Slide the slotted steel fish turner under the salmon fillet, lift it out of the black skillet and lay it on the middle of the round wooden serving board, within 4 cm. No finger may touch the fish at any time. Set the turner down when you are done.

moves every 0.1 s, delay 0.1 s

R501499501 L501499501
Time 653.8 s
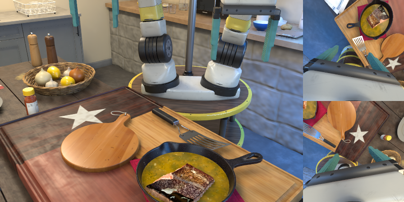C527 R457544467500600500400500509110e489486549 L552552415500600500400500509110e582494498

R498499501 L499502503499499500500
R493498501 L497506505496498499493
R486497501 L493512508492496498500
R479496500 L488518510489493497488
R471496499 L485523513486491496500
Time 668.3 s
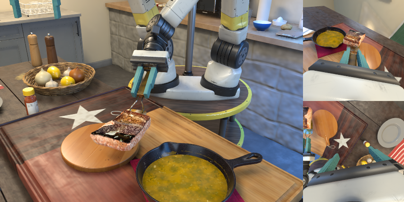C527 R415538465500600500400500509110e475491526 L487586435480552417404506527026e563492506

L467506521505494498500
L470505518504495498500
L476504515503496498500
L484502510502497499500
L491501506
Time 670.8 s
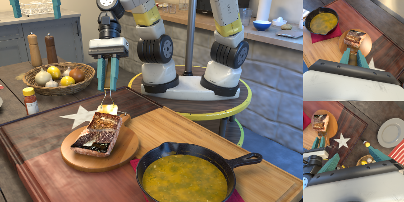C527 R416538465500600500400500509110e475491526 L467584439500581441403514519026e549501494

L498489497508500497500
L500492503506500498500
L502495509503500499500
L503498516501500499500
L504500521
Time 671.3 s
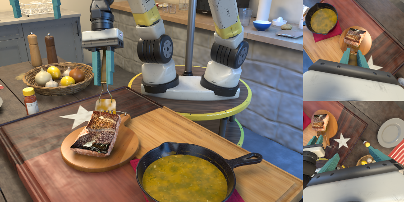C527 R416538465500600500400500509110e475491527 L466580438504588453404515521026e548504490

L505501524498500500500
L506500526497500501500
L505501527497500501500
L505501527498500501500
L506501527498500501500
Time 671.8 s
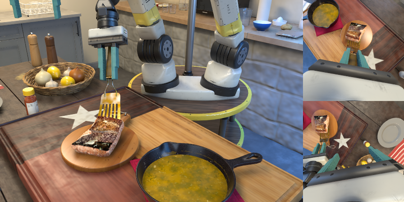C527 R416538465500600500400500509110e475491526 L468581451503587451403516521026e550500496

L506501528497500501500
L506502529496500501500
L506502527496500501500
L505501521498500501500
L504501514499500501500
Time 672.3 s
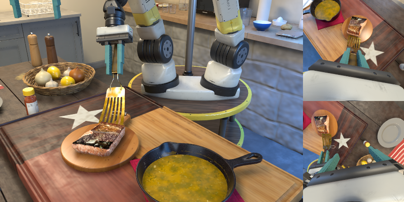C527 R416538465500600500400500509110e475491526 L470582466501584445403515520026e553496505

hold
L501499503
L501499501501500500500
hold
hold
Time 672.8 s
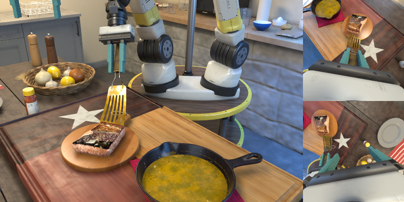C527 R416538465500600500400500509110e475491526 L471583469501584445403514520026e553495505

hold
hold
L501499502
L501500503
hold
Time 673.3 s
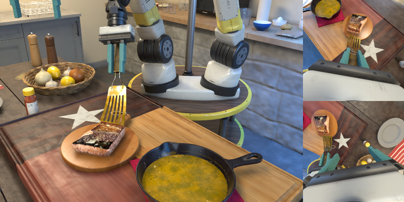C527 R416538465500600500400500509110e475491526 L471583469501584445403514520026e553495505

hold
hold
L506494498501498500500
L512488495501496500500
L521481490501493500500
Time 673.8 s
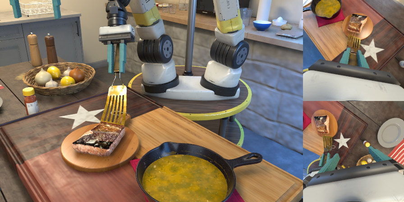C527 R415538465500600500400500509110e475491526 L471582469502584446403514519026e553495505

L529476485501490499500
L536477481501488499500
L540482478500486500500
L540488479498485500500
L538494481497485499500
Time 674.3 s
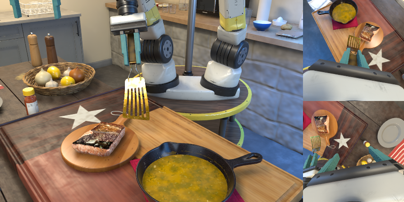C527 R416538465500600500400500509110e475491526 L487572459512585448401514501026e564492508

L534502484493486499500
L530509487490486500500
L528513490489487500500
L527513491489487499500
L527514491489487499500
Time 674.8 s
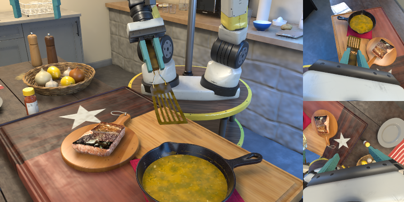C527 R415538465500600500400500509110e475491526 L505574450527577442405512472026e567490509

L526516491488487500500
L523522492487488499500
L519528493487489498500
L514534494488491498500
L511537495489492498500
